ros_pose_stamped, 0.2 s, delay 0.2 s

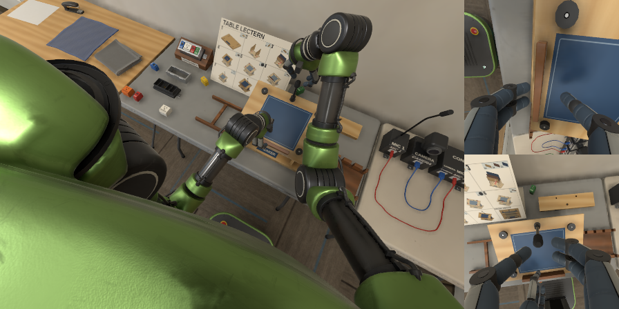R 626 82 1115, 35 -7 -93, -4 -100 6, 29, tips 0 -24 145, 12 23 147, -12 22 146. L 480 105 920, 24 -22 -95, 97 0 24, 45, tips 0 37 148, 12 -25 147, -12 -25 147. Base. Camera 87 31 1602, 35 20 -91, 50 -87 0
right_pose: {position: {x: 0.6258, y: 0.0816, z: 1.1152}, orientation: {x: 0.983, y: -0.013, z: 0.178, w: 0.031}}
right_gripper: {position: 0.0289}
right_thumb: {thumb_x: 0.0000, thumb_y: -0.0235, thumb_z: 0.1451}
right_index: {index_x: 0.0115, index_y: 0.0225, index_z: 0.1466}
right_middle: {middle_x: -0.0115, middle_y: 0.0225, middle_z: 0.1461}
left_pose: {position: {x: 0.4802, y: 0.1049, z: 0.9200}, orientation: {x: 0.708, y: 0.687, z: 0.008, w: 0.164}}
left_gripper: {position: 0.0447}
left_thumb: {thumb_x: 0.0000, thumb_y: 0.0369, thumb_z: 0.1476}
left_index: {index_x: 0.0115, index_y: -0.0248, index_z: 0.1469}
left_middle: {middle_x: -0.0115, middle_y: -0.0250, middle_z: 0.1468}
base: {forward: 0.0000, left: 0.0000, turn_left: 0.000}

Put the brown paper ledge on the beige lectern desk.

right_pose: {position: {x: 0.5987, y: -0.0072, z: 1.1267}, orientation: {x: 0.977, y: -0.108, z: 0.175, w: 0.047}}
right_thumb: {thumb_x: 0.0000, thumb_y: -0.0234, thumb_z: 0.1452}
right_index: {index_x: 0.0115, index_y: 0.0224, index_z: 0.1467}
right_middle: {middle_x: -0.0115, middle_y: 0.0226, middle_z: 0.1460}
left_pose: {position: {x: 0.4861, y: 0.1885, z: 0.9783}, orientation: {x: 0.638, y: 0.753, z: 0.023, w: 0.160}}
left_gripper: {position: 0.0341}
left_thumb: {thumb_x: 0.0000, thumb_y: 0.0262, thumb_z: 0.1458}
left_index: {index_x: 0.0115, index_y: -0.0247, index_z: 0.1470}
left_middle: {middle_x: -0.0115, middle_y: -0.0251, middle_z: 0.1464}
base: {forward: -0.0004, left: 0.0000, turn_left: 0.000}
